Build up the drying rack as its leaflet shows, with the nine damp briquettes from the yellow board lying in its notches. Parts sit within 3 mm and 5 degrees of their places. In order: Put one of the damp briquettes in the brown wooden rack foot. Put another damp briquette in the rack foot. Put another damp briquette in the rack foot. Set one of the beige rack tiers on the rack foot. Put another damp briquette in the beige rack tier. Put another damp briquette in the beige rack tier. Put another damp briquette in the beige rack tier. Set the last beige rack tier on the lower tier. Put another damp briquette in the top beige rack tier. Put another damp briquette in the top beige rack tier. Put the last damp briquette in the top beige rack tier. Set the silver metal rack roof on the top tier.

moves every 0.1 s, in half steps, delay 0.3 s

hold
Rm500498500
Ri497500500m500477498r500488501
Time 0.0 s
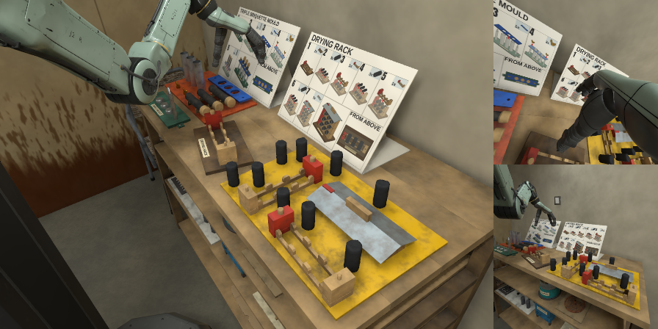C538 R483605516500600500599500513115t519487648i527625649m505626650r484626645e428580432

Ri495500500m501448482r500451492
Ri493500499m502435455r502430465
Rm502453449r503439438
Rm502479464r504471444
hold
Rm501498492
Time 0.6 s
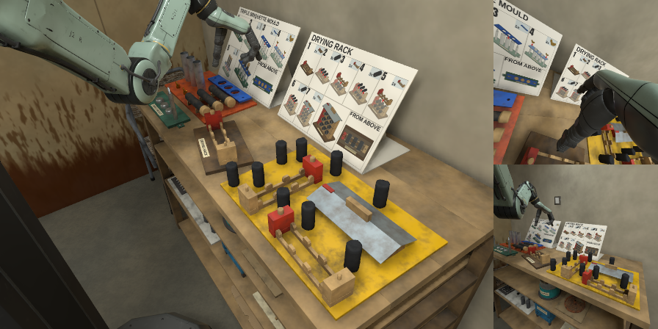C538 R483605516500600500599500512083t519487647i521622650m507557609r485554611e428580432

Ri500501500m500500494
R505500493t500503501i500497500
R514502484t500507501i500494500
R526506471t500510501i500491500
R534510461t500511500i500490500
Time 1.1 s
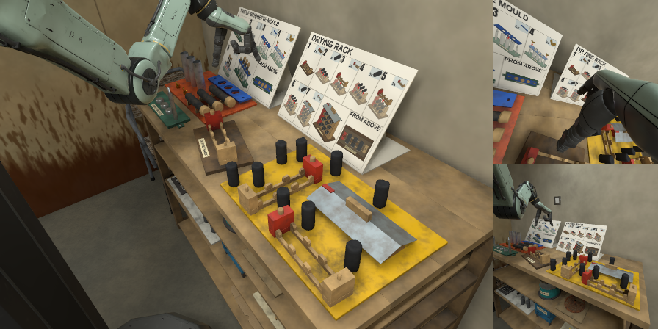C538 R483606515500600500599500512080t520487648i520620650m508553590r487548580e428581431

R541516453t500510500i500490500
R549520443t500510500i500489500
R557522438496500499500t500511500i500489500
R560526435488500498500t500512500i500489500
R561530433482500497500t500511500i500489500
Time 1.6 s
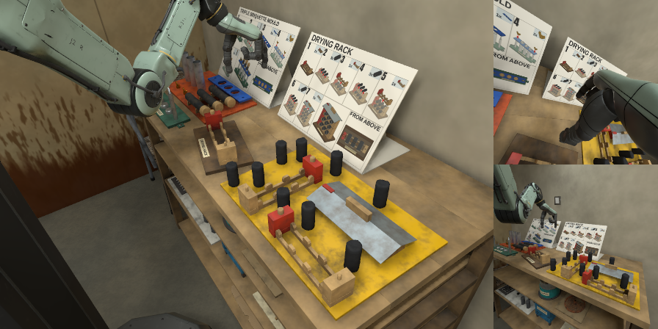C538 R493609504500600500599500513056t520503649i520604650m508553590r487548580e431586423

R561530433478500496500t500510500i500495500
R560528435475500497500t500509500i500495500
R560528437472500496500t500505499i500493499m500500499r500500498
R562530438468500494500t500499500i500498500m500499500r500500499
R562532438466500494500t499500500m500500501
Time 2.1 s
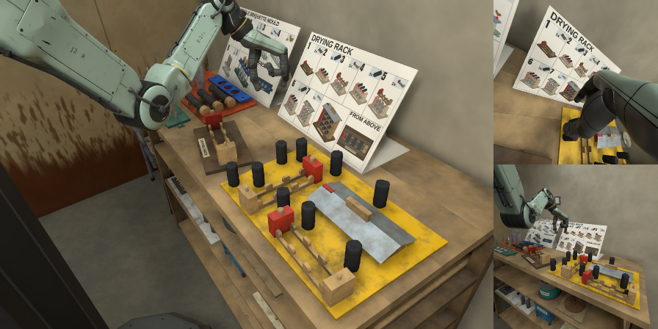C538 R510617484502599483599501513033t520520649i520591650m508553590r487548580e437588417

R560532437466500494500t500503500i500498500m500500501
R559532439466500494500t501512498i501489498m500500497r500501498
R559532439468500494500t500501500i499500500m500500499r500500501
R557534440470500495500i499504500
R553532445474500495500i499507501m500500502
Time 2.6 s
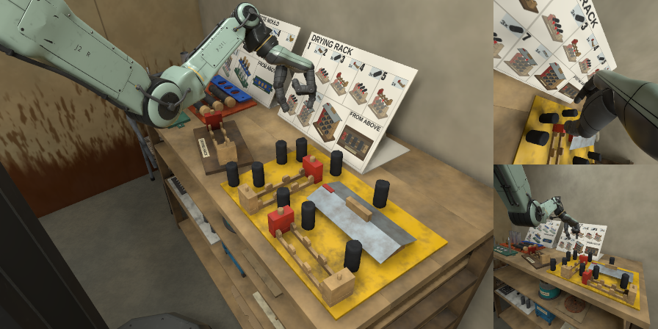C538 R527625465506588453599500512025t520525648i520585649m508552589r487548579e443585416

R543528454478500496500t500498500
R535522462484498496500
R528520470489498496500
R522518476491500497500
R517514483493500497500
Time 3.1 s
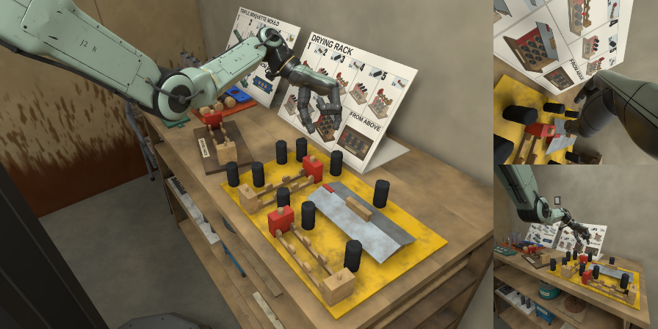C538 R541633450508575434599501512029t519523648i520589650m508552590r487548580e450582416

R511510489
R504504495
hold
hold
R500500500
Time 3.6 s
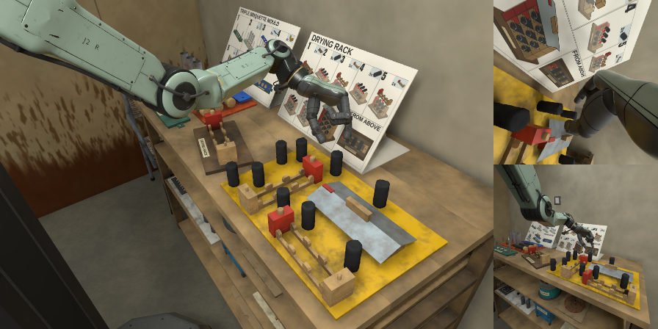C538 R545636446509571430599500512029t519523648i520589650m508552590r487548580e452581416

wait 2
R501504496
R504510489
R505520487
R502528494
R500534500
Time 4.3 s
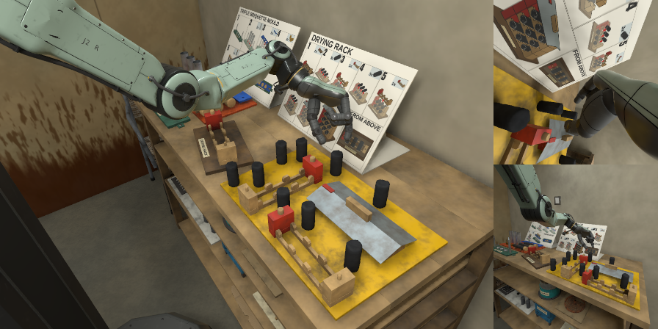C538 R545637445509571430599500512029t519523648i520589650m508552590r487548580e452581416

R499538502
R500534500
R500524500
R500512500
hold
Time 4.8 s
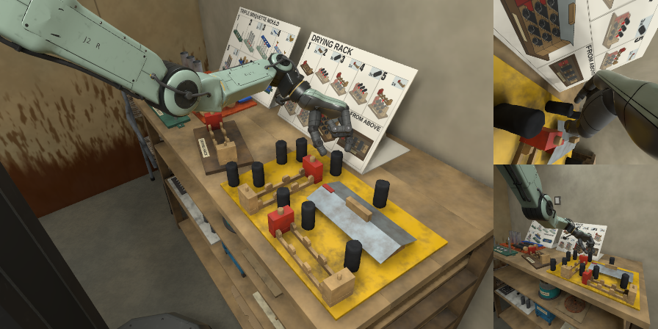C538 R545647444509571430599500512029t519523648i520589650m508552590r487548580e454580417

hold
Rt500502500i500498500
Rt500505500i500495500
Rt500509500i500491500
Rt500511500i501489500
Rt500510500i500495500
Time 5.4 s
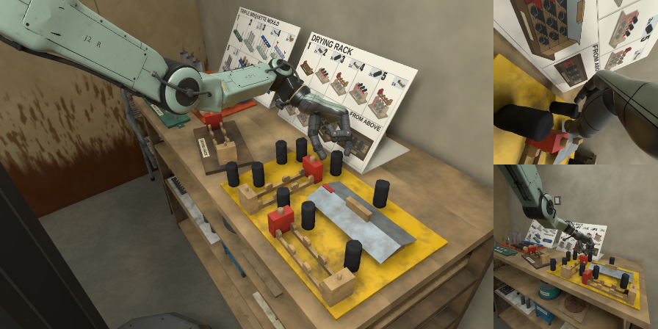C538 R545648444509571430599500512026t520525648i520587650m508552590r487548580e454579417

Rt500502500i501495500
Ri500495499m500500499r500500499
Rt501505498i502489497m500500497r500500497
Rt501513497i502485496m500499496r500500496
Rt502514496m500500496r500500496
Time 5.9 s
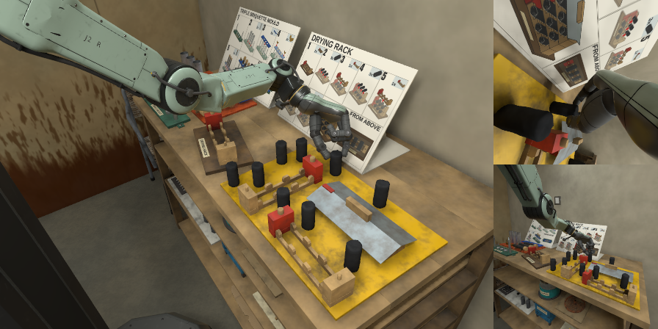C538 R545648444509571430599500512015t519532649i520580651m508552590r487548580e454579417

Rt502515496i502486496m500500496r500500496
Rt502515496m500500496r500500497
Rm500500496r500500497
Rm500500496r500501497
hold
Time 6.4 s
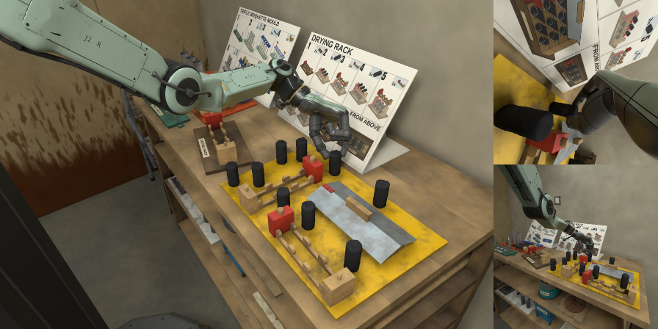C538 R545648444509571430599500512013t520533648i521577650m508552583r487548574e454579417

R499496502m500500496r500501497
R497480507501502496500
R493460519507504492500m500501497r499501497
R479438539515508482500
R463422553522512474500
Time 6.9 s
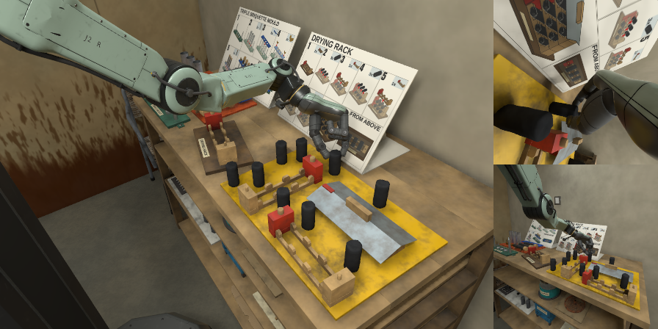C538 R545647445509571430599498512013t520532648i521577650m508552578r487549570e453580417

R448420553529514474500m500501499r500502499
R439424543531516475500
R433428537530516477500
R425428530530516481500
R419430523532516484500
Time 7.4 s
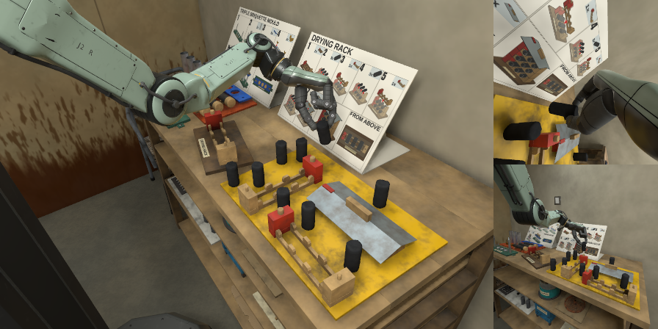C538 R534627458519583447597476498014t520533648i521577650m508554576r486552567e442586416

R423436518526512486500
R432444515518510492500
R453458512512508496500
R471474510
R485488505
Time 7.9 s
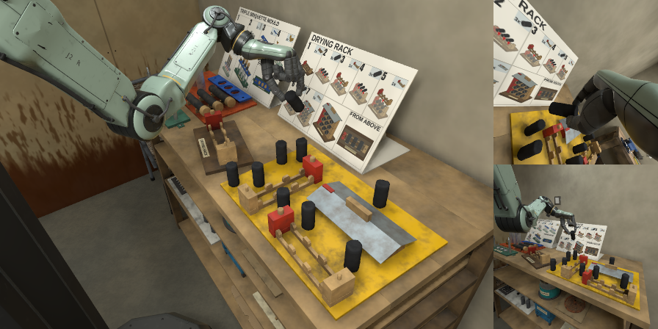C538 R514609465528591468591465479014t520533648i521577650m508554575r486552567e431592413

R497494503
R500498500500500500500
hold
hold
hold
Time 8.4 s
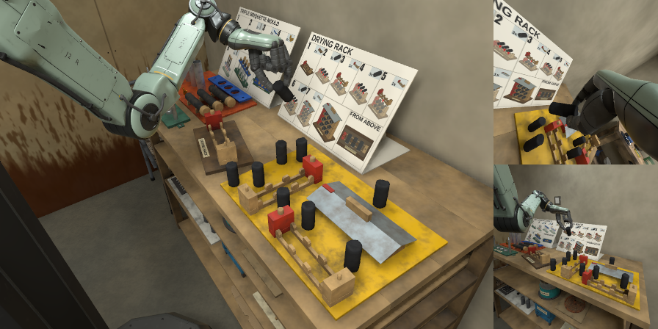C538 R510605467528591470591465477014t520533648i521577650m508554575r486552567e430591415

B500500499
B500500494
B500500487
B500500480
B500500474
B500500468
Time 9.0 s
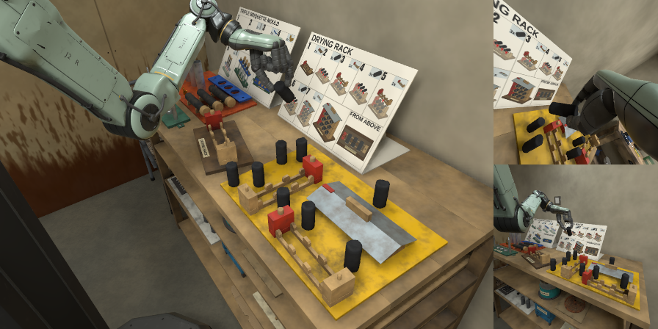C538 R512605465527591469590465475014t520533648i521577650m508554575r486552567e431591414

B500500463
R501500498 B500500458
Rt503515496 B500500453
B500500448
R501498498 B500500444
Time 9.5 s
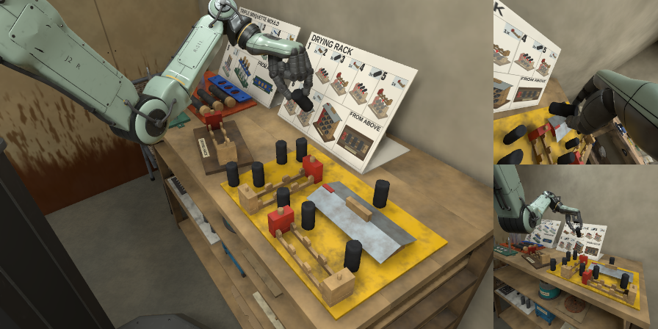C538 R524605447523591466586465464014t520533648i521577650m508554575r486552567e436591408

B500500440
B500500438
B500500436
B500500434
B500500432
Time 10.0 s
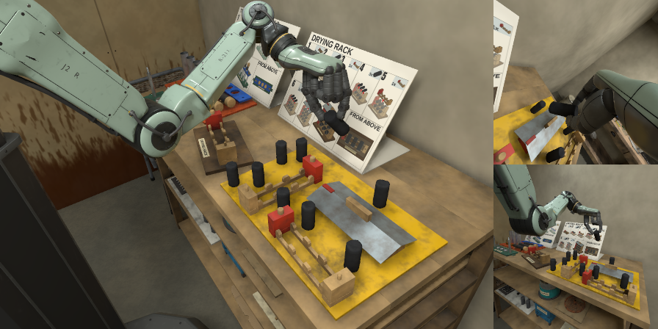C538 R539605415515591462576465446014t521533648i521577650m508554575r486552567e445591395

B500500433
B500500434
B500500434
B500500435
B500500438
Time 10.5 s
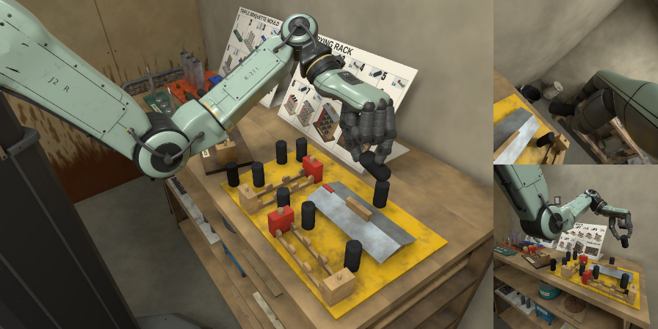C538 R547605374504591459560465428014t521533648i521577650m508554575r486552567e451591379

B500500441
B500500444
B500500448
B500500452
B500500457
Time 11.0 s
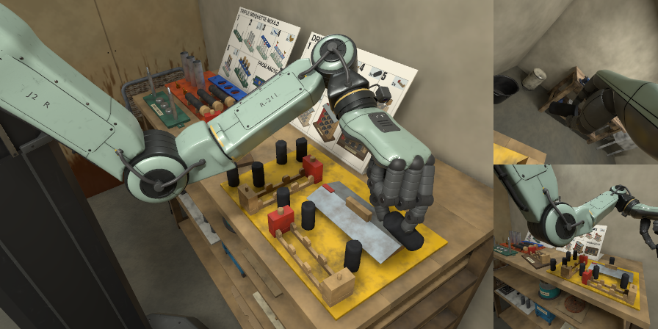C538 R545605336495591459541465416014t521533648i521577650m508554575r486552567e452591364

B500500463
B500500469
R501500503 B500500474
B500500480
B500500487
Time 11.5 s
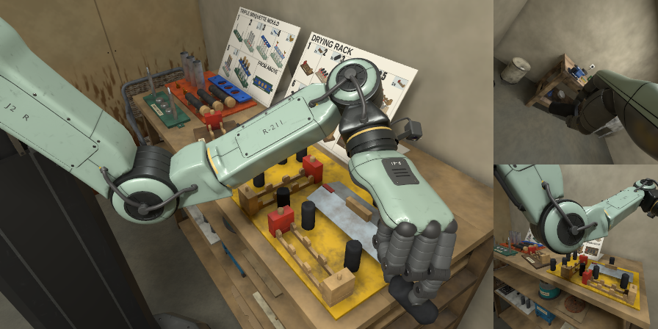C538 R538605311488591461527465410014t521533648i521577650m508554575r486552567e451591354

R499498502 B500500494
B497500499
B491500500
B482500500
B472500500
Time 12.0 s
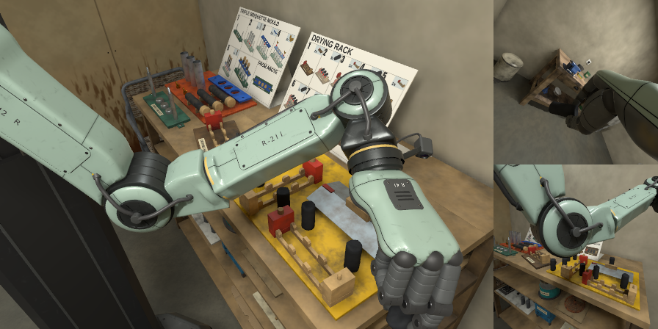C538 R535605305487591461523465409014t521533648i521577650m508554575r486552567e451591351

B463500501
B457500501
B451500500
R500500500 B446500500
B443500500
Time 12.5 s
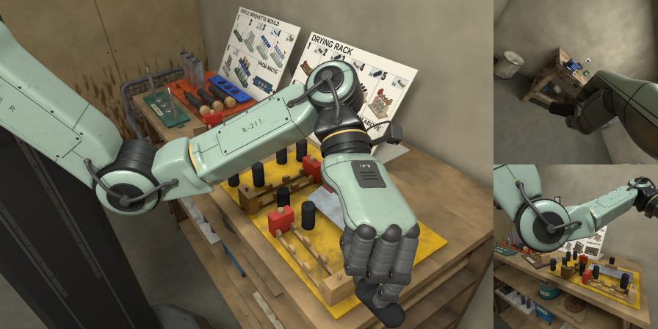C538 R526605319487591461523465409014t521533648i521577650m508554575r486552567e441591365

B441500500
B441500500
B442500500
B444500500
B448500499
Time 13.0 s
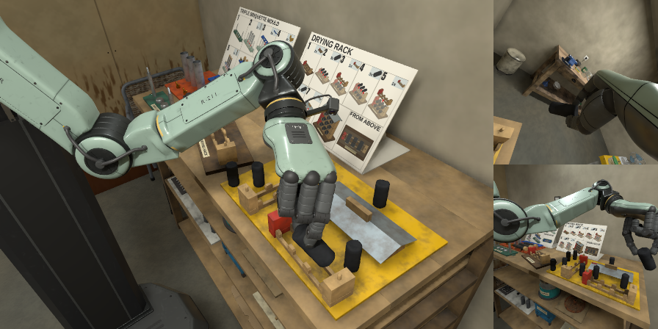C538 R507605345487591461523465409014t521533648i521577650m508554575r486552567e422591391

B454500499
B461500500
B468500500
B477500500
B486500500
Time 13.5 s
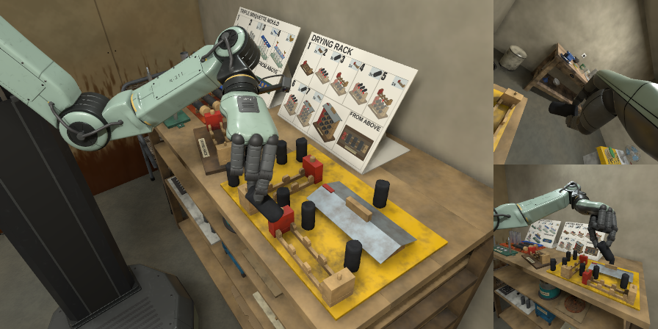C538 R491605367487591461523464409014t521533648i521577650m508554575r486552567e406591413

B495500501
B500500506
B501500514
B500500523
R500498506 B500500532
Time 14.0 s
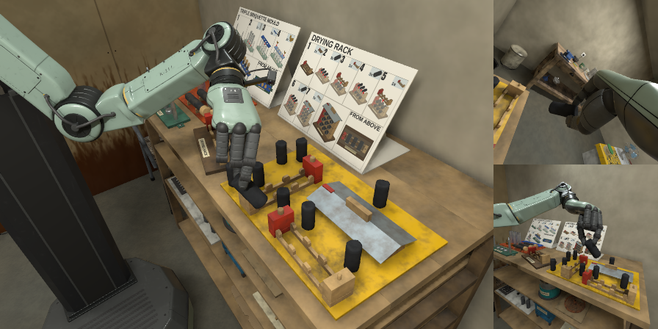C538 R487605373487591461524465409014t521533648i521577650m508554575r486552567e402591419

B500500540
B500500546
B500500552
B500500557
Rt501515496 B500500561
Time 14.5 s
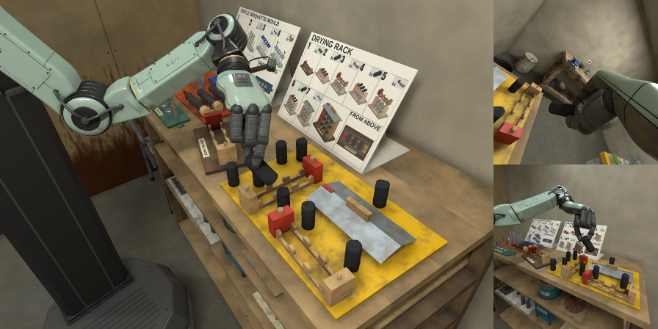C538 R494605394492591460535465413014t521533648i521577650m508554575r486552567e404591427

B500500563
R499498502 B500500564
B500500564
R500500500 B500500562
B500500559
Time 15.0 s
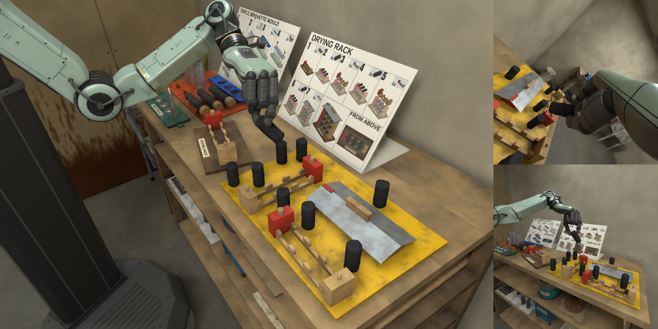C538 R499605432502591459554465424014t520533648i521577650m508554575r486552567e403591443

B500500555
B500500549
B500500543
B500500536
R500500496 B500500528
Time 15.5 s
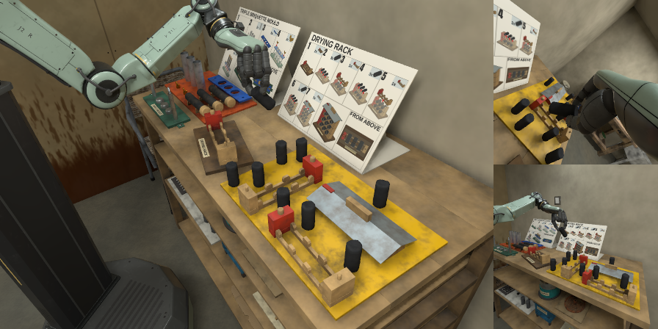C538 R495605467511591460570465438014t520533648i521577650m508554575r486552567e399591457

B500500519
B500500510
R501498498
hold
R501500498
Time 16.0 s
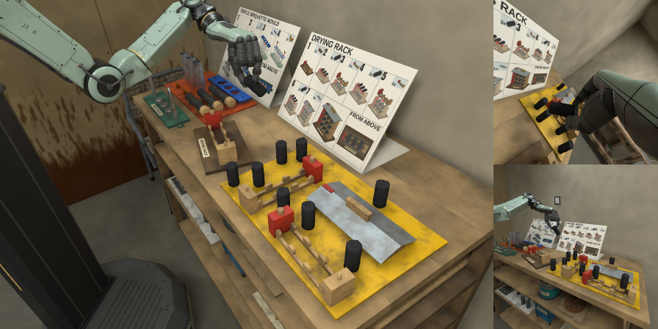C538 R491605481515591461576465445014t520533648i521577650m508554575r486552567e396591462

hold
hold
hold
R490508509504502495500
R476520523511506487500
R457538540519512477500
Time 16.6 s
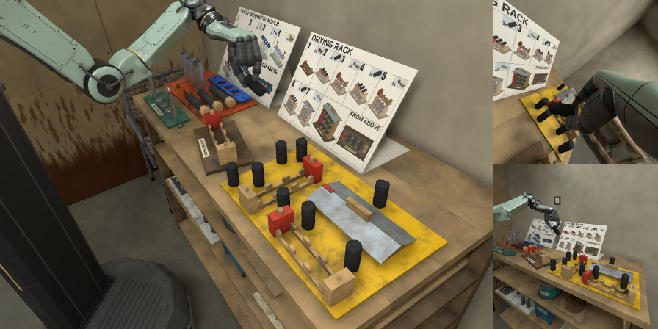C538 R491605481514591462576465445014t520533648i521577650m508554575r486552567e396591462

R441552550526516469500
R429558548532516465500
R426558543532516465500
R427558535533516468500
R427558524533516468500
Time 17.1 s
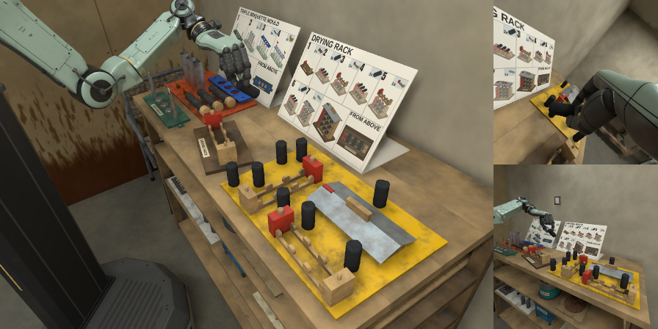C538 R481615491530592475562461432014t520533648i521578650m508554575r486552567e385597460

R427556518533516468500
R428556510535514470500
R429558501534512472500
R437558496531510475500
R449558494527510480500
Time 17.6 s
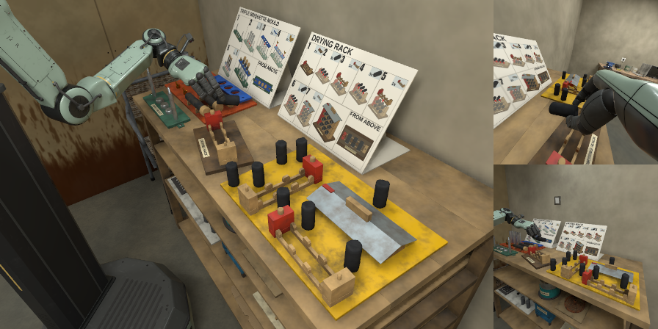C538 R461630500557582497538470413014t520533648i521578650m508554575r486552567e370602451

R466552494518506485500
R482540496509504493500
R492524499504502500500
hold
R501502498
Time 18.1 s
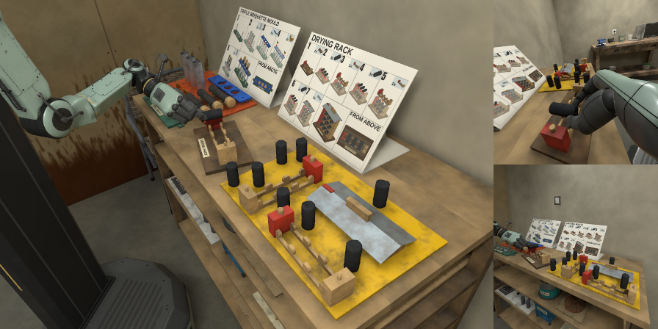C538 R448645499574567509526484405014t520533648i521578650m508554575r486552567e364604443

hold
hold
R503514499500498500500
R505528498
R503532499499498502500
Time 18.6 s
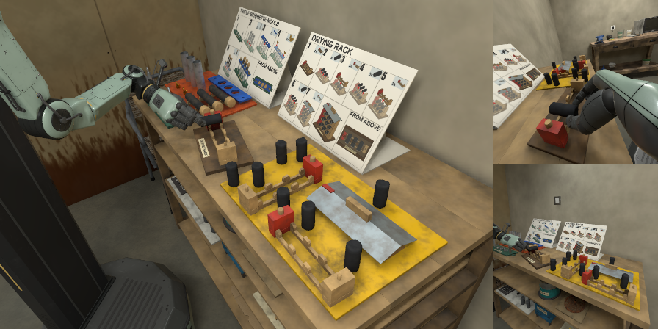C538 R448647499573567510525486404014t520533648i521578650m508554575r486552567e364604443

R500528500
R500520500
R500514500t502511498i501490498
Rt500504499i500496499
Rt500499500i500501500
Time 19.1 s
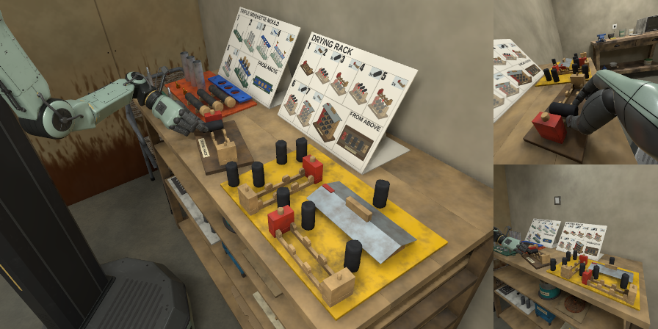C538 R448654499573568510527486405014t520533648i521578650m508554575r486552567e364604444

hold
Rt500499500
Rt500499500i500501500
Rt500497500i500503500
Rt500496500
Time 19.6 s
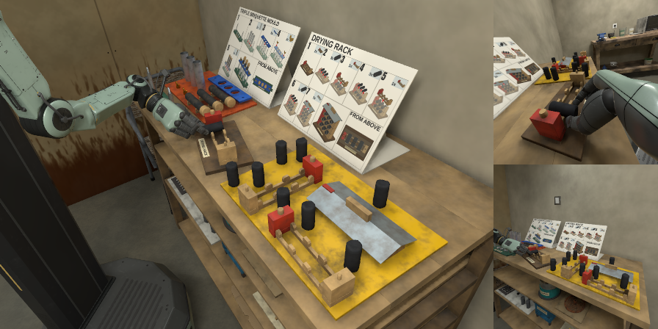C538 R448656499573568510527486405016t520531648i521580650m508554575r486552567e364604444

Rt500498500
Ri499502500m500499506r500498505
R498500499i499502500m500499507r500496508
R486498497m500501508r500497509
R476494491m500500508r500499507
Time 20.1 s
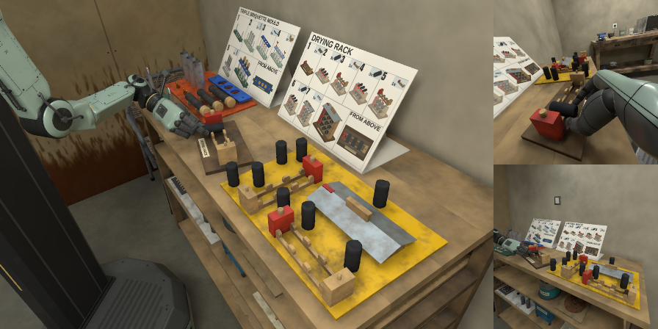C538 R448656499573568510527486405021t520528648i521583650m508554575r486552567e364604444

R476496478r500500505
R485500467m500499505
R500500466
R513500471
R518500485
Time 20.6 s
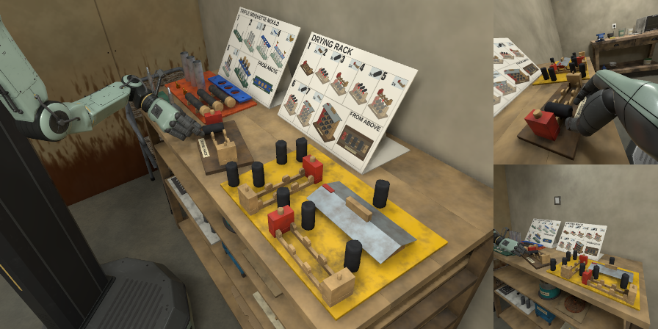C538 R444655496572568510527486405021t520528648i520585650m508553588r486548579e362605438

R518500498
R516500504
R512500502
R506500502
R499498502501500498500
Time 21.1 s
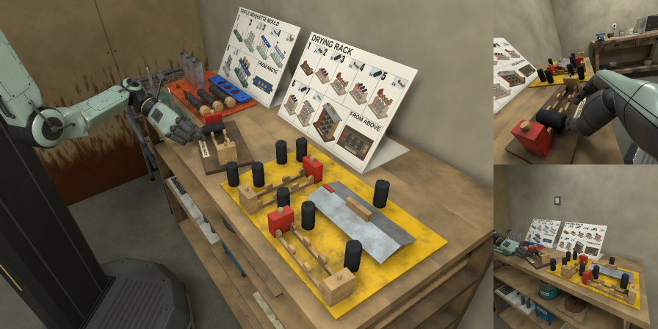C538 R447655491572568511527486405021t520528648i520585650m508552589r486548579e362605436

R488494498
R479486494
R476470495
R481460499
R491474501
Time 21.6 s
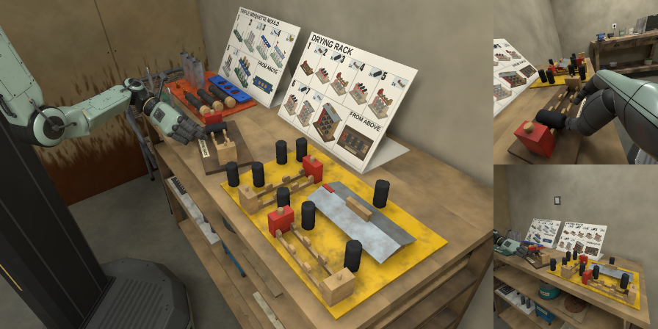C538 R447654491573568511527486405021t520528648i520585650m508552589r486548579e361606435

hold
hold
hold
R500498500
R496488499497500501500t500496501i500504500
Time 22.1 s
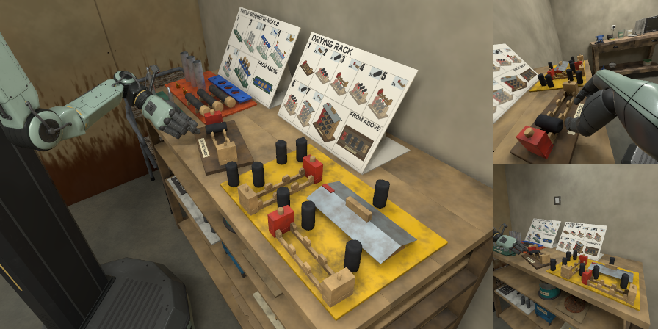C538 R444648491573568511527486405021t520528648i520585650m508552589r486548579e360606434

R493470495494500504500t500495501
R503458491487496512500
R523458485474492524500
R541464481465492532500
R553472477461490535500
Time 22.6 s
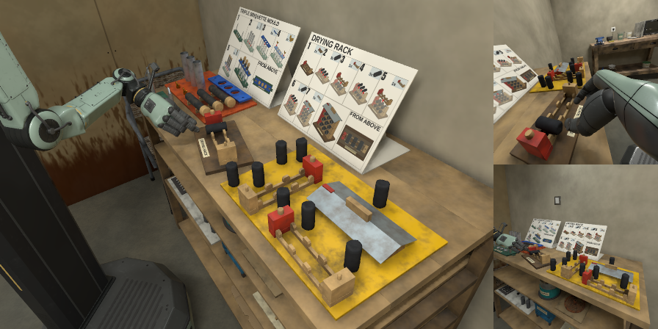C538 R443644490571570509528483405027t520524649i520588650m508552589r486548579e360606433

R561480474461488537500
R566486465459486540500
R568490459461486541500
R571492452462486544500
R574492444464484546500
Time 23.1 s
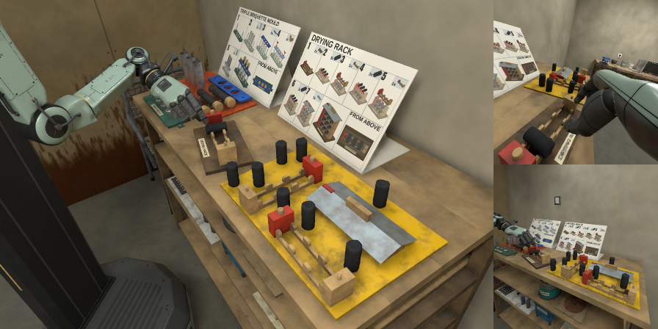C538 R455636483544589487546465418028t520523649i520589650m508552589r486548579e367604441

R574492438467482548500
R573492429469482548500
R574494423469482550500
R573496414470480551500
R570500411475480550500
